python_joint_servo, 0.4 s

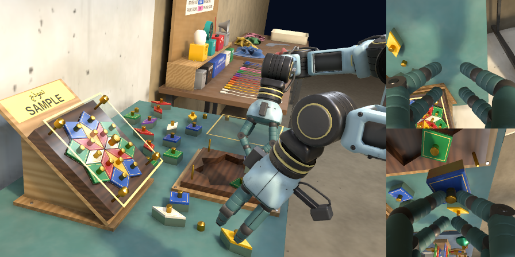R joints 65 49 -72 125 -106 72 92, 407 -55 141, 15 40 -90, -94 33 -1, 9, tips 18 -12 131, 19 13 131, -19 8 129, -19 -9 129. L joints 109 82 -112 121 -93 61 100, 474 291 175, 37 -21 -91, 50 87 0, 21, tips 19 19 131, 19 -19 131, -19 -19 131, -19 19 131. Torso joints 716. Base. Camera 556 814 522, 1 -93 -36, -99 -5 10
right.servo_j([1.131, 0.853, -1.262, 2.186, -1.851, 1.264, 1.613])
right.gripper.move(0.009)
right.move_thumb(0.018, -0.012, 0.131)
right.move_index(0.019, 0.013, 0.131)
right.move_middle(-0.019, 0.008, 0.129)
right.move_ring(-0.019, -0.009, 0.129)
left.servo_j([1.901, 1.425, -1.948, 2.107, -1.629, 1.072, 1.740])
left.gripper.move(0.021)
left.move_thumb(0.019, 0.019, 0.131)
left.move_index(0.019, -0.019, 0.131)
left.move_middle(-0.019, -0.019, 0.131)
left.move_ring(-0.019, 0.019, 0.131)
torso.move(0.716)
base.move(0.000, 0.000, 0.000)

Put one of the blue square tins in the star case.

right.servo_j([1.017, 1.119, -1.258, 2.282, -1.744, 1.163, 1.260])
right.gripper.move(0.000)
right.move_thumb(0.018, -0.009, 0.129)
right.move_index(0.019, 0.008, 0.129)
right.move_middle(-0.019, 0.009, 0.129)
right.move_ring(-0.019, -0.009, 0.130)
left.servo_j([1.900, 1.422, -1.949, 2.103, -1.629, 1.072, 1.740])
